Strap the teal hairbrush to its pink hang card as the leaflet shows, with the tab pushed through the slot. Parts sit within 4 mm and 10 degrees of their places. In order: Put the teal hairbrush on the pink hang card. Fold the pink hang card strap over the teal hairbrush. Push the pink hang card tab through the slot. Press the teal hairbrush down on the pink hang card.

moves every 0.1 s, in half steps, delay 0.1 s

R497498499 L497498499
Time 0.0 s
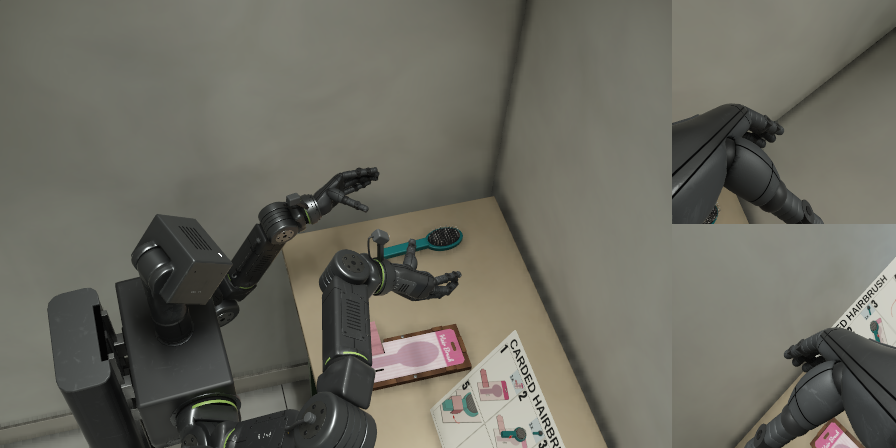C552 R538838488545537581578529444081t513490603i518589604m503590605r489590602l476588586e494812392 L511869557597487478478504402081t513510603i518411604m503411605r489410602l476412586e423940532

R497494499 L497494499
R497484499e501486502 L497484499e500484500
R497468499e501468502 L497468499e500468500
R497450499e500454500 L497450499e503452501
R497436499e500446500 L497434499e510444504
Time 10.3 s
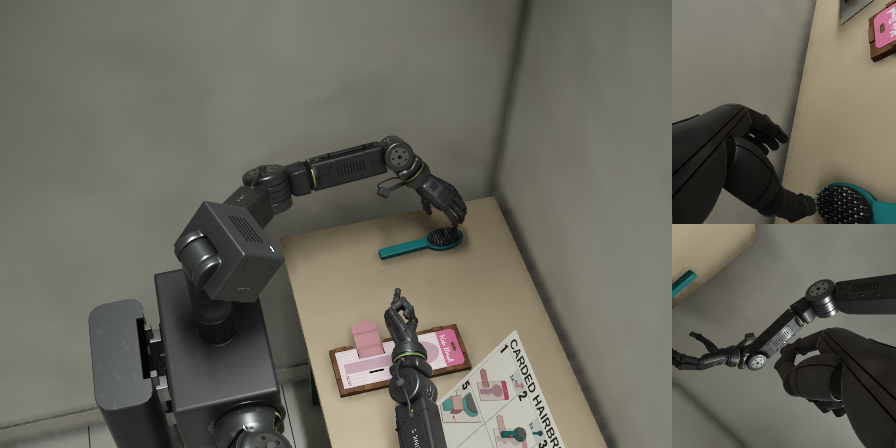C552 R532879493559494580420500559000t528566580i524589604m504534554r492531550l482532546e528873370 L554917575523596514424509565056t513494605i517426606m504425605r490423602l477422591e459873558

R471534503517514534500 L499560533526530500500t500502500i500500499
R477526501511512526500i500503498 L498550527522526500500
R483518501508510518500i500503498 L500536520517520499500i500499500
R489510500i500503498 L499522509
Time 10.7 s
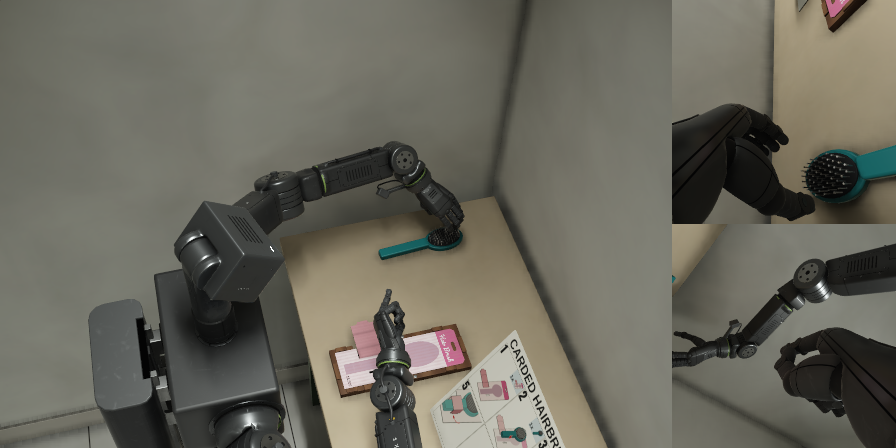C552 R529884493565498576425483564000t528566580i524589604m504534554r492531550l482532546e522883371 L554925580526594521434501575056t513495605i517426605m504426605r490425602l477423591e465874555

Ri500503498
R497500497i501503498
Ri501504498 L497498499
hold
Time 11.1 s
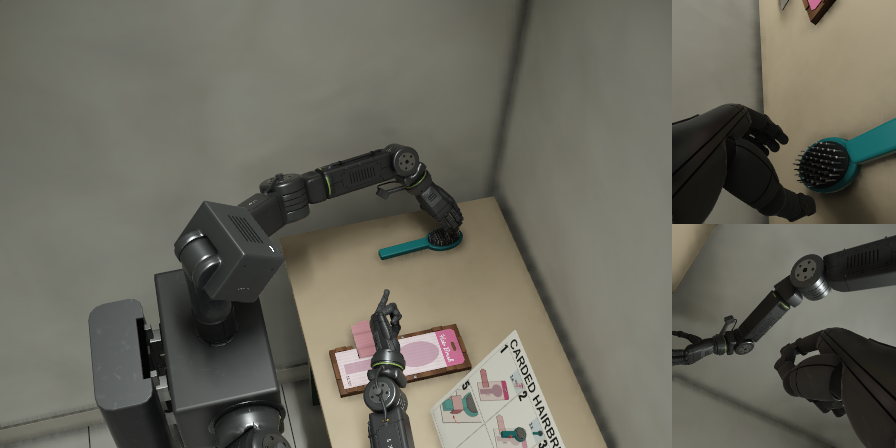C552 R528885494567499575427480565000t528566580i524589604m504534554r492531550l482532546e521885371 L554927581527593524437498578057t513495605i517425606m504426605r490425602l477423591e466874554

Ri500504498
hold
Ri500503498
R498498496i501503498 L496496495
R496496495i501503498 L496494495
Ri501503498
Ri500503498
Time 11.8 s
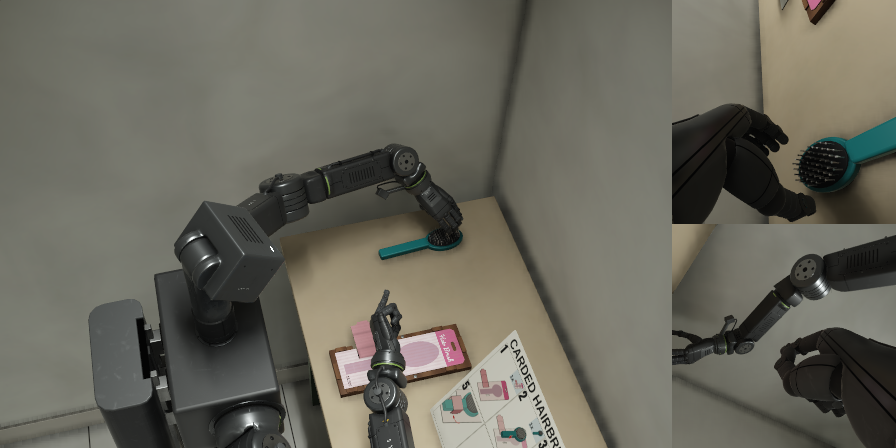C552 R528885493567499575427480565000t528566580i524589604m504534554r492531550l482532546e521884371 L554927581527593524437498577057t513495605i517425606m504426605r490425602l477423591e466874555

Ri500503498
Ri500504498
hold
L498498496t500502500i500498500m500498500r500499500l500499500
R497504499502502504500 L498502496
R493514499505506511500 L500508494t500502500m500498500r500498500l500498499
R485524500509510520500 L500516494t500505500i500496500m500496500r500496500l500496498
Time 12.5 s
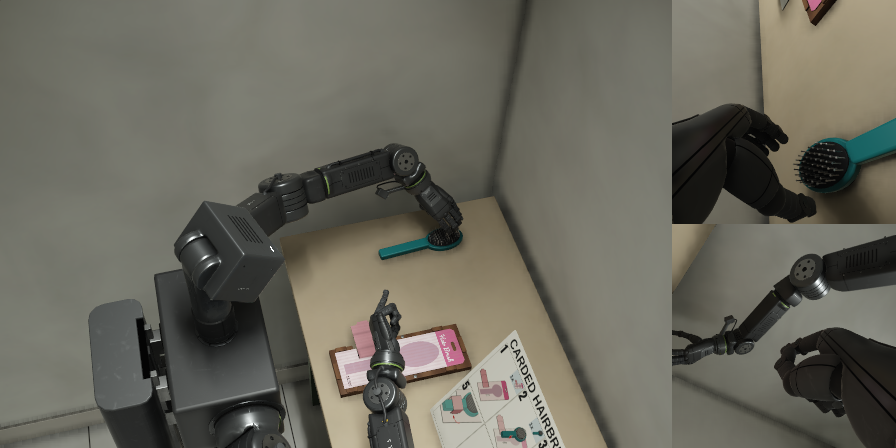C552 R527885493567500574428478566000t528566580i524589604m504534554r492531550l482532546e520885371 L554927581527593524437498577060t513497605i517424606m504424605r490424602l477423591e466874554

R474534500512516530500 L501522493t500503500i500498500m500498500r500498500l499497499
R467540499515520537500 L501530493t500507500i500493500m500493500r500493500l499494498
R462542498514522540500 L501534493t500502500i500498500m500497500r500497500l499496498
R464542496513522540500 L503540492t500506499i500494499m500493500r500493500l500493497
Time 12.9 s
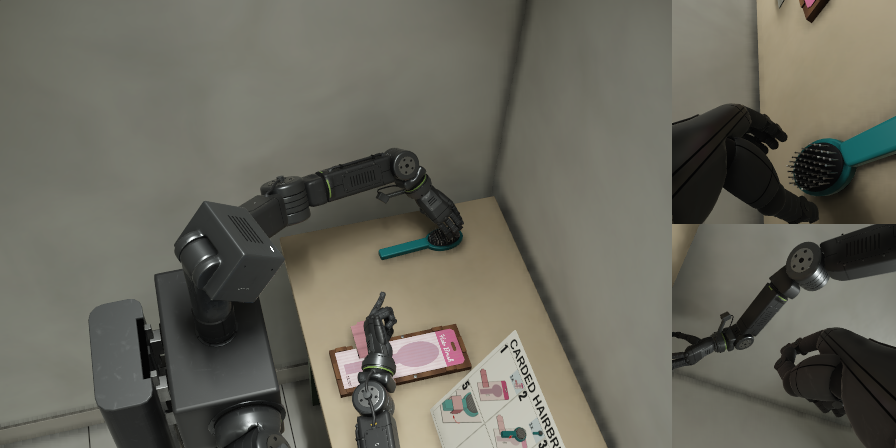C552 R524891494572507569438464569000t528566580i524589604m504534554r492531550l482532546e511895373 L554931581527593524437498577071t513503605i517418606m503419605r490419602l477420590e468876553

R467538494510520535500 L502544490
R474530494508516529500 L501546493
R480522493507512521500 L500548494t500502500
R485514495504508514500 L498536496
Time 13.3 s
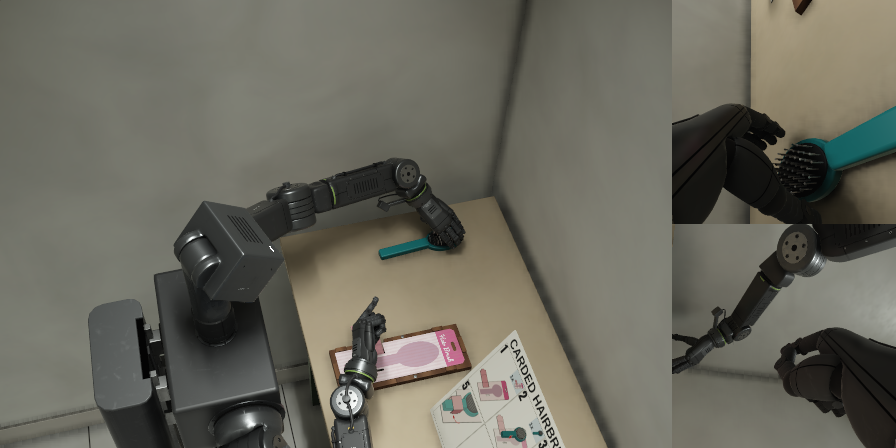C552 R519897493577518561454449573000t528566580i524589604m504534554r492531550l482532546e502901374 L555940580527593523437499577080t513507604i517414605m503414605r490414602l477415587e471877549

L497522497
hold
Lt500498500i500501500m500501500r500501500l500501501
Lt500494500i500507500m500505500r500505500l500504502
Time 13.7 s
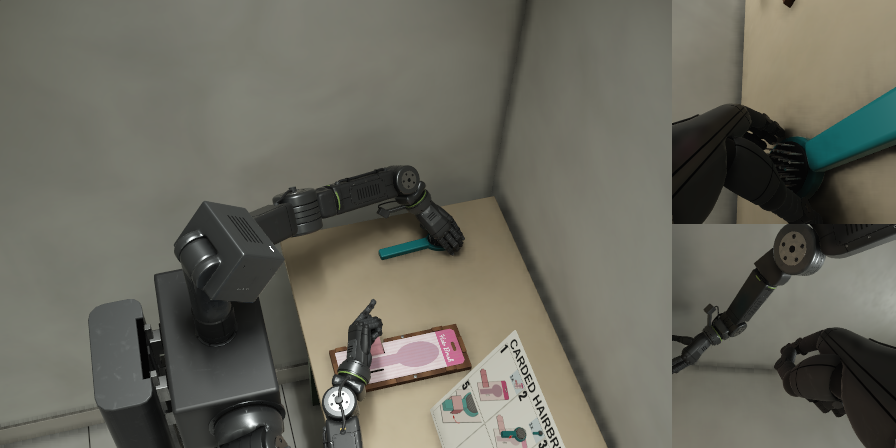C552 R518898493578520560458447573000t528566580i524589604m504534554r492531550l482532546e501902374 L555943580527593523437499578080t513507604i517414605m503414605r490414602l477415588e473878548

hold
Lt500495500i500507501m500505500r500505500
R499498498 Lt500495500i500507501m500505500r500505500l500503501
Lt500494500i501507500m500505500r500505500l500503501
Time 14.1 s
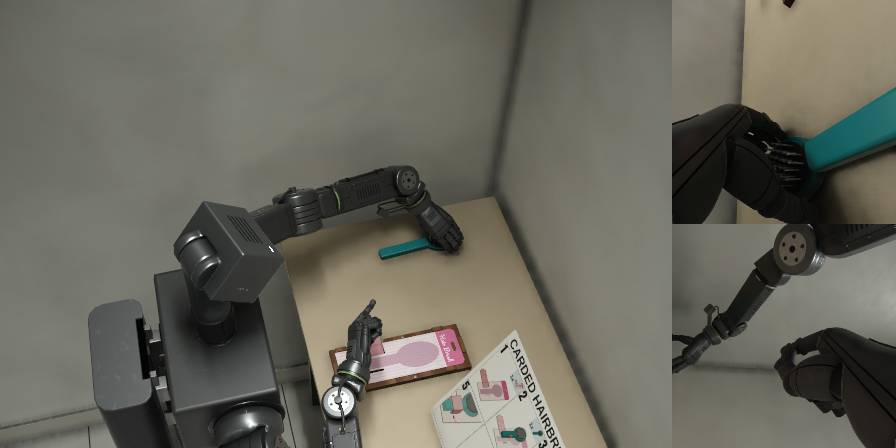C552 R518898492578520560458447573000t528566580i524589604m504534554r492531550l482532546e501902374 L555942580527593523437499578069t513501604i517420605m503419605r490419602l477419589e473878548

Lt500494500i501506500m500505500r500505500
Lt500499500i501505500m500501500r500505500l500505502
Li500507500r500505500l500509501
Lr500505500l500508501
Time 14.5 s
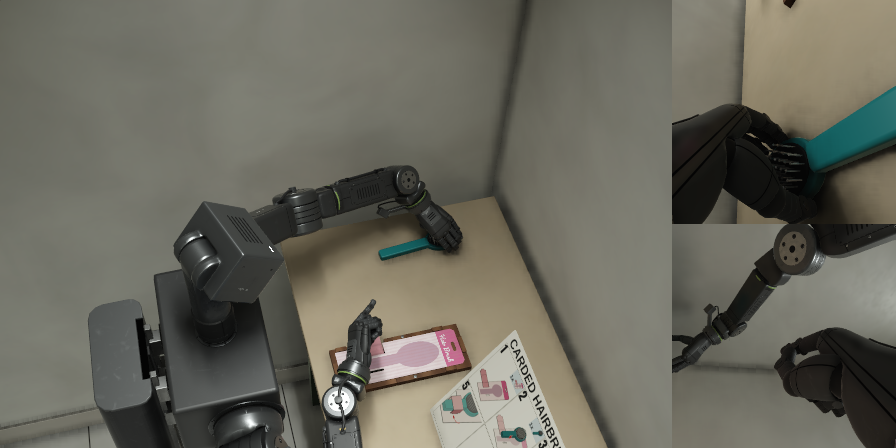C552 R518898492578520560458447573000t528566580i524589604m504534554r492531550l482532546e501902374 L555942580527593523437499577062t513498604i517425605m503422605r490426602l477426592e473878548

Lr500505500
Lt500493500i500502500m500501500r500502500l500498500
Lt500485500i500505501m500503500r500501500
Lt500478499i500509500m500505500r500502500
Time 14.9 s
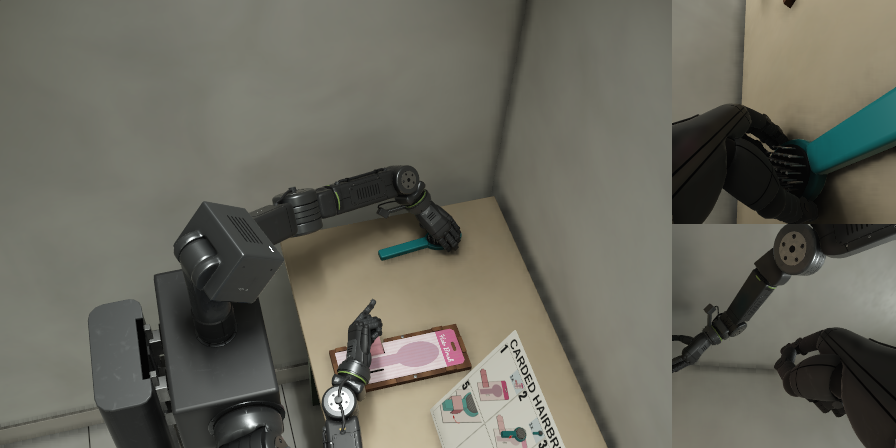C552 R518898492578520560458447573000t528566580i524589604m504534554r492531550l482532546e501902374 L555942580527593523437499577061t513498604i517427605m503423605r490428602l477429592e473878548

hold
Lt500480499i500512500m500507500l500502500
hold
hold
R492506497502504506500 L498480490
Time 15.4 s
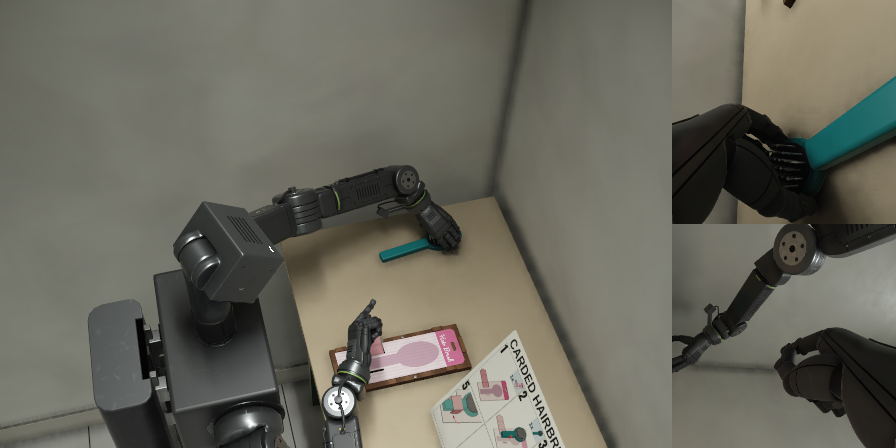C552 R518898492578520560458447573000t528566580i524589604m504534554r492531550l482532546e501902374 L555942580527593523437499578058t513496605i517427605m503423605r489428602l477430592e473878548

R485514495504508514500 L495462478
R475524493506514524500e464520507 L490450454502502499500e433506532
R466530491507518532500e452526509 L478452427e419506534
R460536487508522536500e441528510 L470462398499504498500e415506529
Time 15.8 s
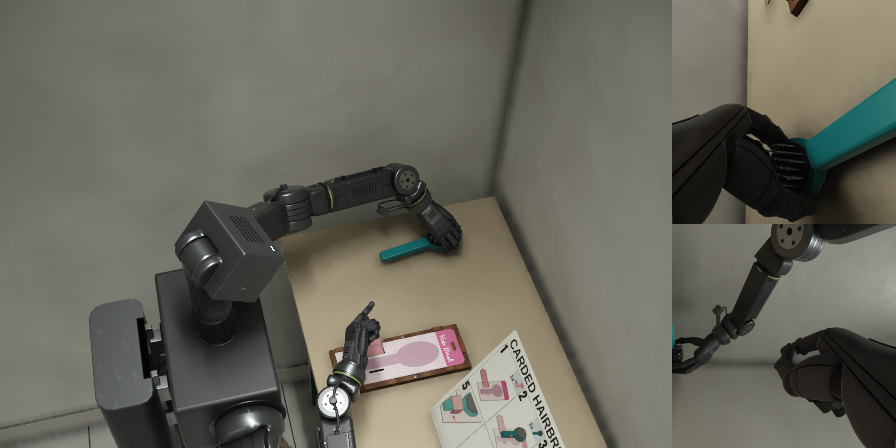C552 R516902492579527555468441574000t528566580i524589604m504534554r492531550l482532546e496905375 L554937575527593525437498578058t513496605i517427606m503423606r489428602l477430592e464879552

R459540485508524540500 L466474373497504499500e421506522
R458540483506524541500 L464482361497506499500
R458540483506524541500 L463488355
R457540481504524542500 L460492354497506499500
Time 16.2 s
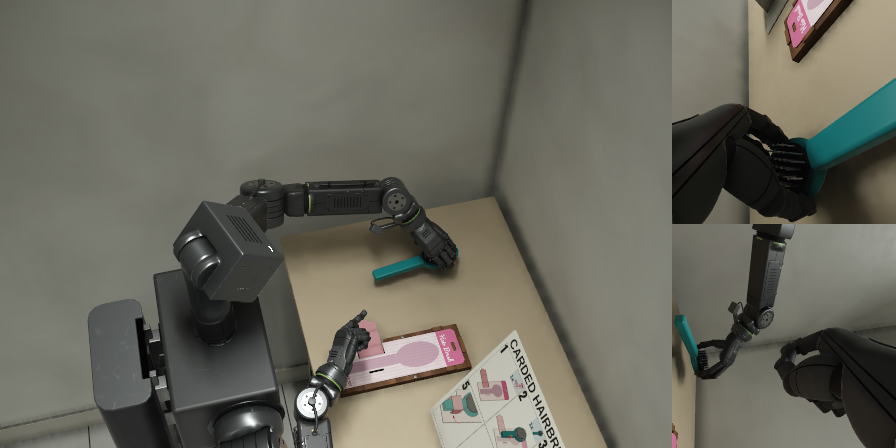C552 R509909489578542547491434575000t528566580i524589604m504534554r492531550l482532546e485909376 L549933555528593524439498579058t513496605i517427606m503423606r489428602l477430592e452879556

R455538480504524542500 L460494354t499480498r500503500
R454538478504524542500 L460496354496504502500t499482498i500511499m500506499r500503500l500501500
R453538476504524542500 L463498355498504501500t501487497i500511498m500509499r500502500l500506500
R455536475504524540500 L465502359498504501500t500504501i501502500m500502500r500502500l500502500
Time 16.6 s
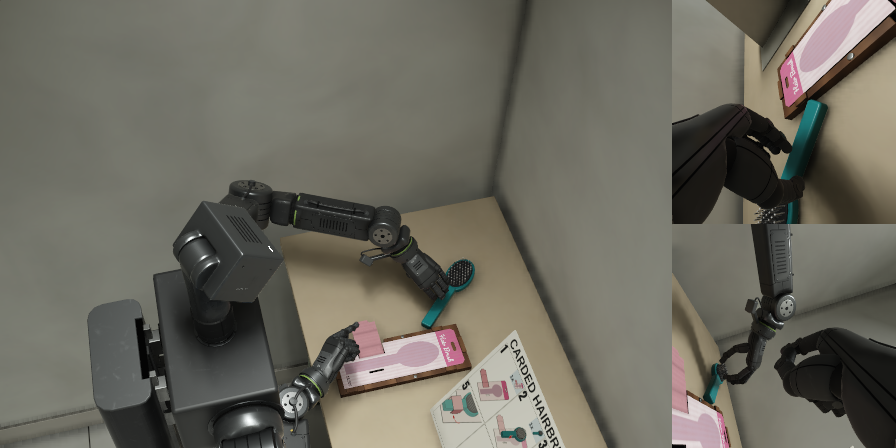C552 R502916486572559538516433572000t528566580i524589604m504534554r492531550l482532546e473912377 L543933532528593523440498580026t513475603i517441605m503431605r490431602l477432592e446881555

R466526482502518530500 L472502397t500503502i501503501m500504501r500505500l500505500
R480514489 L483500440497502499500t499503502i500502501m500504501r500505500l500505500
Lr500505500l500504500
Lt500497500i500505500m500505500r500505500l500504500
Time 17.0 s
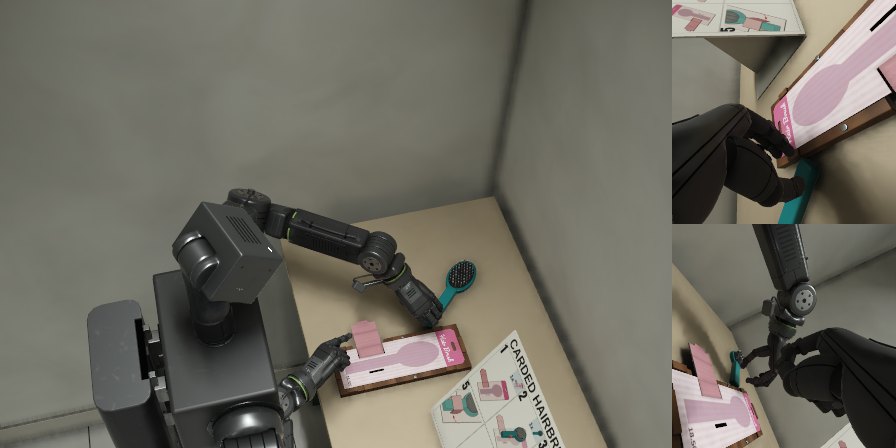C552 R498919484566567533530435570000t528566580i524589604m504534554r492531550l482532546e467913377 L540933520528593522441499581023t512477604i517445605m503437606r490436602l477438592e445884553

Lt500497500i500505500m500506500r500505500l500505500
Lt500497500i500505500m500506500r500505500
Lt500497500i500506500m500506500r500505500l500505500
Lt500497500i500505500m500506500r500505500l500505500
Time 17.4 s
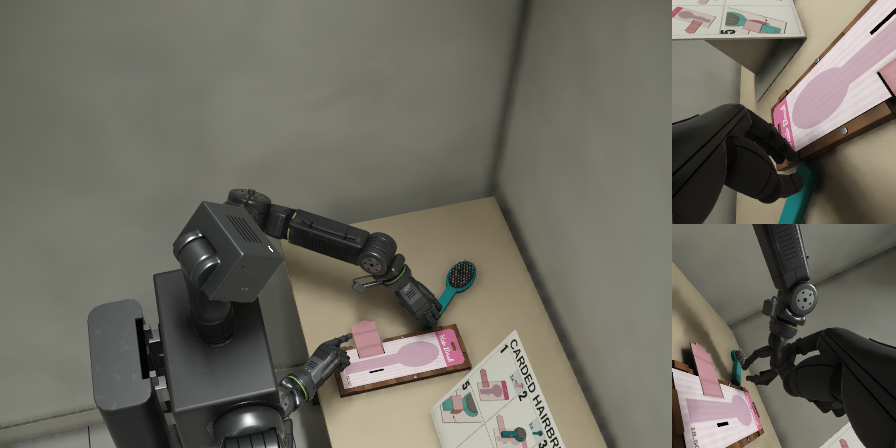C552 R498919484566567533531436570000t528566580i524589604m504534554r492531550l482532546e467913377 L540933519529593522441499581012t513473604i518452606m503445606r490443602l477443592e445884553

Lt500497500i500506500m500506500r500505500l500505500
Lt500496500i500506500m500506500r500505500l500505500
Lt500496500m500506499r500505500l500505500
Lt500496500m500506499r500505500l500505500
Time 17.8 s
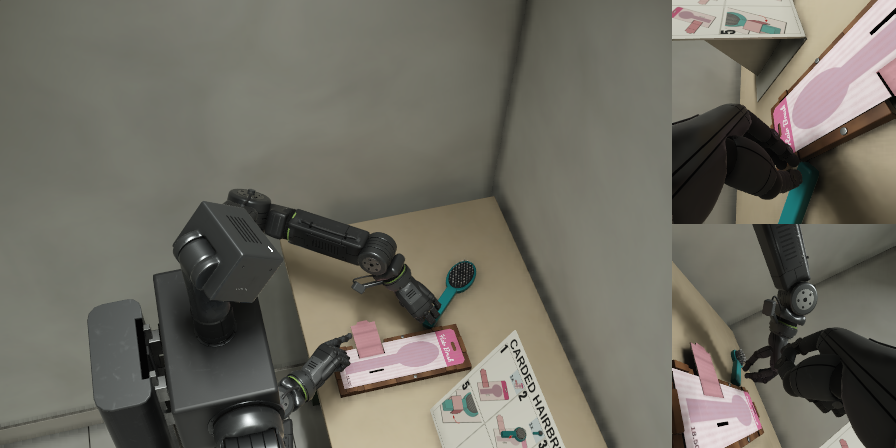C552 R498919484566567533531436570000t528566580i524589604m504534554r492531550l482532546e467913377 L540933519528593522441499581001t513469604i518458606m503452605r490449602l477450592e445884553

L500498500t500503500i500494500m500498500r500500499l500498500
L505494507500496500500t500510500i500490499m500491500r500493500l500493500
L513490516500494500500t500502500i500493500m500498500r500499500l500498500
L522488527500490500500t500505500i500492500m500496500r500496500l500495500
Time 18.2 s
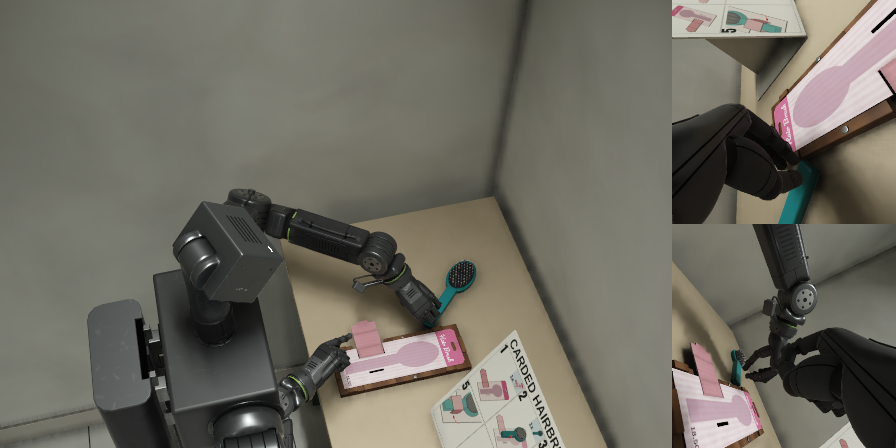C552 R498919484566567533531436570000t528566580i524589604m504534554r492531550l482532546e467913377 L540933521528593522440499580013t513474605i518450605m503447605r490446602l477446592e446884553

L530486535500488500500r500499500
L534486540498484501500t500508500i500491500m500491500r500492500l500492500
L536486544497484499500t500502500i500498500m500498500r500498500l500498500
L536488545497484499500t500506500i500494500m500494500r500494500l500495500
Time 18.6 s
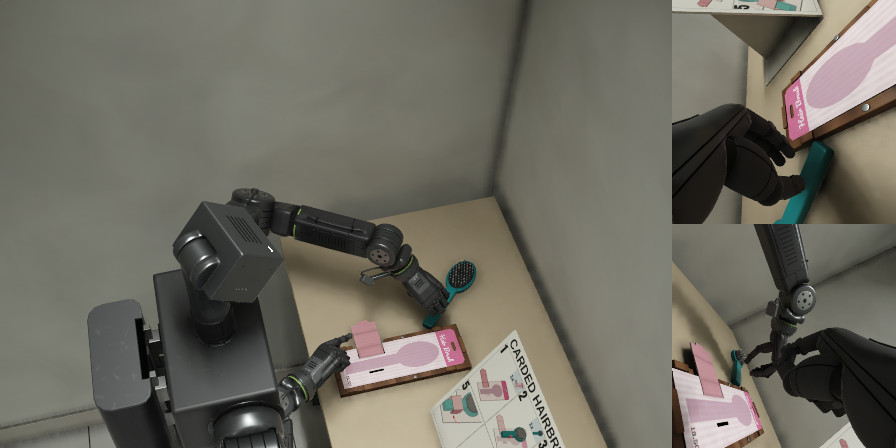C552 R498919484566567533531436570000t528566580i524589604m504534554r492531550l482532546e467913377 L546931528526594523433500575023t513478605i518443605m503443605r490442602l477441592e449884553

L536492545497484499500t500502500i500498500m500498500r500498500l500498500
L536496545500484500500t500508500i500492500m500492500r500493500l500492500
L536498545500482500500t500502500i500498500m500498500r500499500l500498500
L538500545500482500500t500506500i500494500m500494500r500494500l500494500
